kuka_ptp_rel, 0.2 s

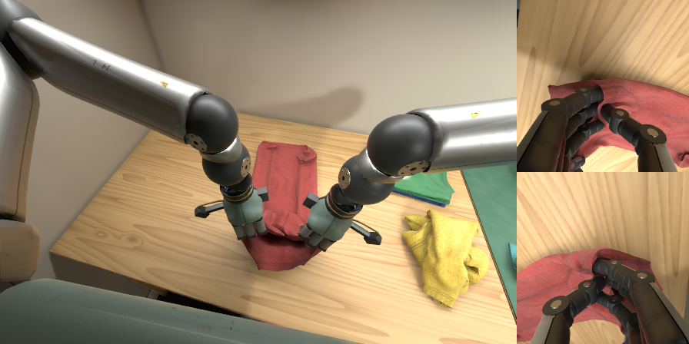R joints 108 32 -108 137 -64 2 32, 352 -76 97, 0 16 -99, -95 32 5, 0, tips 0 -5 145, 23 -3 144, 0 11 149, -23 -5 144. L joints 107 30 -107 137 -66 2 35, 352 68 98, 1 -15 -99, 94 34 -4, 0, tips 0 6 143, 23 -5 145, 0 -11 147, -23 -4 145. Torso joints 660. Base. Head 10 52. Camera 129 13 600, 60 11 -79, 17 -99 0

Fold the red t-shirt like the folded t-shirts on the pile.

R: PTP_REL {A1 1.50, A2 0.25, A3 0.27, A4 -0.54, A5 -1.01, A6 1.92, A7 5.77}
L: PTP_REL {A1 0.96, A2 1.26, A3 0.52, A4 -0.48, A5 -0.65, A6 1.88, A7 4.92}
